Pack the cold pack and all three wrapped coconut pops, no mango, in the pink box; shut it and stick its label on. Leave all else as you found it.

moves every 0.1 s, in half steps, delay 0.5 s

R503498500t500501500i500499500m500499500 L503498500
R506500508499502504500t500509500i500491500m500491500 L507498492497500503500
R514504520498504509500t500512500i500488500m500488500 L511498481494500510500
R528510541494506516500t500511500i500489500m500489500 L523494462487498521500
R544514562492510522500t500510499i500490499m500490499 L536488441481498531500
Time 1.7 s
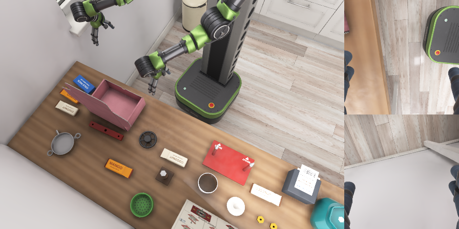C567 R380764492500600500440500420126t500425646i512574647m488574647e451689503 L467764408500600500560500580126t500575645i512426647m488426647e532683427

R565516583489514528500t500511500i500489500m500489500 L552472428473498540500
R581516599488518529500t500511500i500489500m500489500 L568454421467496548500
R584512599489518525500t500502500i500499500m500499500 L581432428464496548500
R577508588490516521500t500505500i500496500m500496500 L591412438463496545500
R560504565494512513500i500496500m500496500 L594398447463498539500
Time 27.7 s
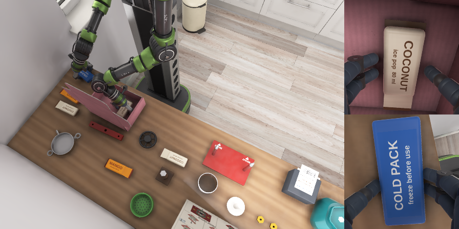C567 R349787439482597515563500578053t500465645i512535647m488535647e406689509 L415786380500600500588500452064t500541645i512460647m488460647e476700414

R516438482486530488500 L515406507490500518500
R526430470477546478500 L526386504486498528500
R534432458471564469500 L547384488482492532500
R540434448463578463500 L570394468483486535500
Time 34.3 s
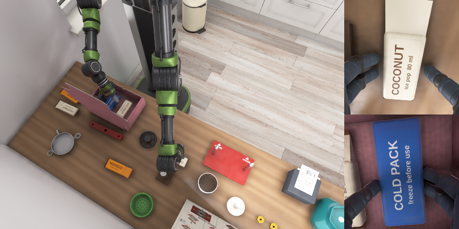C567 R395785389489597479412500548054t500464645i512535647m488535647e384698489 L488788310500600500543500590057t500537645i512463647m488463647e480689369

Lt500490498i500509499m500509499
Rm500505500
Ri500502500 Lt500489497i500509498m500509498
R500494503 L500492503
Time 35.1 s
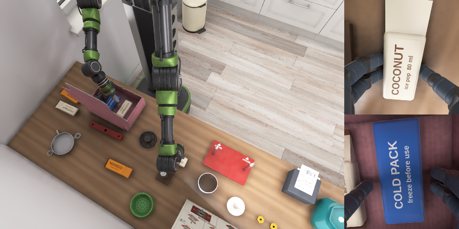C567 R395785389489597479412500548080t500451645i512548647m488548647e384698489 L488788310500600500543500590043t500530645i512470647m488470647e480689369

R489380519502494504500 L489470580492560506500
R468374528503486508500 L476466601488578505500
R439376534505478515500 L458454612485588503500
R409388538507468519500 L441434613483592498500
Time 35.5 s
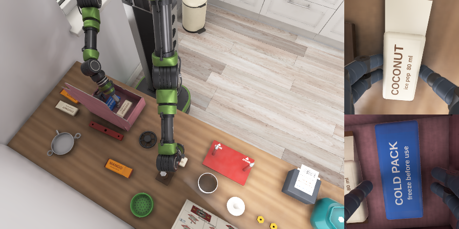C567 R395782389489597479412500548080t500451645i512548647m488548647e384698490 L488785310500600499544501590043t500530645i512470646m488470646e480690371

R385398538509460526500 L427414609480590496500
R371408536510454528500 L419398602478588494500
R364414535511452530500 L415392598477586493500
R360428527508452528500 L412390598477584493500
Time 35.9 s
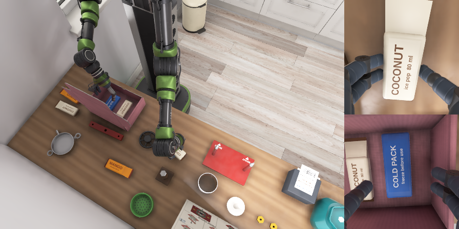C567 R393764392487597479410498544080t500451645i512548647m488548647e384697496 L486781322496600496570506571043t500530645i512470646m488470646e480697390

R359450516505454525500 L410394597478582494500
R354480498499456523500 L405408595481576497500
R351510479494458522500 L394432588486568498500
R349534464490460518500 L381464579489554501500
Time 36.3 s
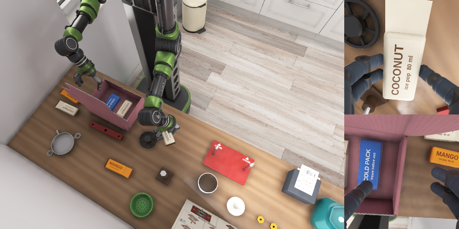C567 R375748397479596479404484524080t500451645i512548647m488548647e390696497 L474768339494599488595509529043t500530645i512470646m488470646e482700420

R348546455488460516500 L368496573495542503500
R359558452490456515500 L357520567499532507500
R380568449497448516500 L350536566503524508500
R418582448510436516500 L350542563503520508500
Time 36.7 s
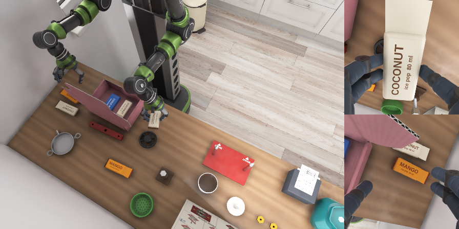C567 R353740400472593474404471500080t500451645i512548647m488548647e395698488 L460752354491598480599506485043t500530645i512470646m488470646e495697438

R462594446524422518500 L358542560505518507500
R502602446535412520500 L380536552505514507500
R528604450541410520500 L406526541503512505500
R537592458540420518500 L438518528
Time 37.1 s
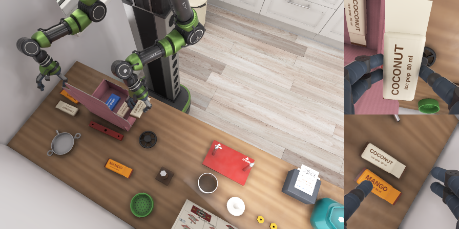C567 R330747393472588462409463480080t500451645i512548647m488548647e389700475 L441750365485597479592506462043t500530645i512470646m488470646e505696432

R534572466534436513500
R524546478522456508500 L486504507
R515524489512476505500
hold
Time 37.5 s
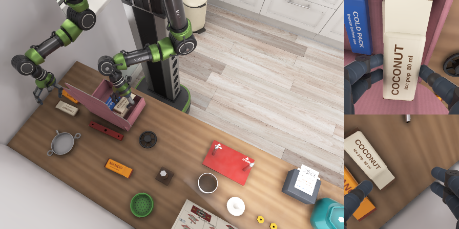C567 R323763384479591463429460442080t500451645i512548647m488548647e378700462 L419757374481597482588509453043t500530645i512470646m488470646e497699421

L500498503502500501500
R502498501
hold
hold
